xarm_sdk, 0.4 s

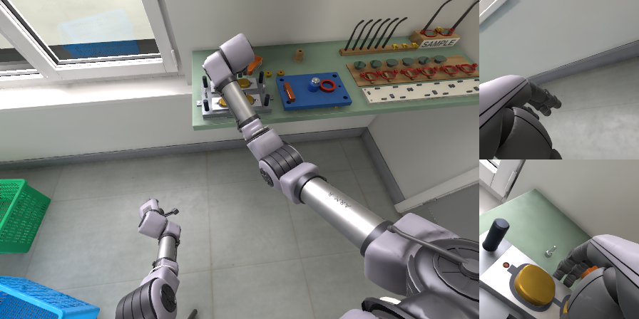R 705 -404 862, 0 -6 -100, 85 -53 3, 60, tips 15 8 124, 24 82 125, 5 84 126, -11 40 66, -27 37 60. L 617 79 479, 0 0 -100, -100 0 0, 96, tips 15 12 123, 26 -105 124, 5 -106 125, -16 -106 122, -40 -102 103. Base. Camera 212 -41 1384, 39 -31 -87, -62 -78 0
right.set_servo_cartesian([704.6, -404.2, 862.0, 178.0, 2.8, 58.0])
right.set_gripper_position(530)
right.move_thumb(15.0, 8.0, 124.1)
right.move_index(23.7, 81.8, 125.1)
right.move_middle(5.0, 83.9, 125.5)
right.move_ring(-11.3, 40.1, 66.3)
right.move_little(-27.0, 37.5, 59.6)
left.set_servo_cartesian([617.0, 79.4, 478.9, -180.0, 0.0, -90.0])
left.set_gripper_position(850)
left.move_thumb(15.1, 12.0, 123.1)
left.move_index(25.9, -105.4, 124.4)
left.move_middle(5.0, -106.2, 125.3)
left.move_ring(-16.1, -106.3, 121.7)
left.move_little(-39.7, -102.0, 103.2)
base.move(0.0, 0.0, 0.0)

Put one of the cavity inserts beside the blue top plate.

right.set_servo_cartesian([703.7, -403.5, 861.8, 178.1, 2.9, 58.0])
right.set_gripper_position(347)
right.move_thumb(17.9, 45.6, 116.1)
right.move_index(22.0, 63.7, 122.5)
right.move_middle(5.0, 66.0, 120.6)
right.move_ring(-11.3, 40.1, 63.3)
right.move_little(-27.0, 37.5, 57.6)
left.set_servo_cartesian([616.7, 79.6, 478.8, -180.0, 0.0, -90.0])
